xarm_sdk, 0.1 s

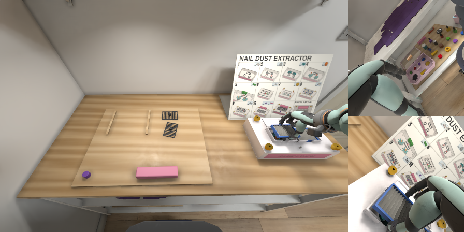R 462 -427 905, 0 0 -100, 100 2 0, 34, tips 13 7 105, 13 70 105, 5 37 53. L 70 331 469, 0 0 -100, -100 0 0, 81, tips 13 10 103, 18 -89 104, 3 -89 105. Base. Head 0 38. Camera 173 -1 1312, 66 0 -75, 0 -100 0
right.set_servo_cartesian([461.9, -427.3, 904.6, -179.8, -0.2, 90.9])
right.set_gripper_position(361)
right.move_thumb(13.0, 6.8, 104.8)
right.move_index(13.3, 69.7, 105.4)
right.move_middle(5.3, 37.4, 53.3)
left.set_servo_cartesian([69.9, 331.0, 469.1, 179.8, 0.2, -90.0])
left.set_gripper_position(850)
left.move_thumb(12.7, 10.3, 103.3)
left.move_index(17.8, -89.0, 104.3)
left.move_middle(3.4, -89.5, 105.3)
base.move(0.0, 0.0, 0.0)
head.move(0.0, 37.9)

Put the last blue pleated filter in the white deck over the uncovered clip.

right.set_servo_cartesian([464.1, -427.1, 898.7, -185.3, -3.2, 90.6])
right.set_gripper_position(202)
right.move_thumb(14.3, 24.8, 103.4)
right.move_index(13.7, 51.8, 103.3)
right.move_middle(5.2, 37.5, 53.2)
left.set_servo_cartesian([70.0, 331.3, 469.1, 179.8, 0.2, -90.0])
base.move(-0.1, 0.2, 0.0)
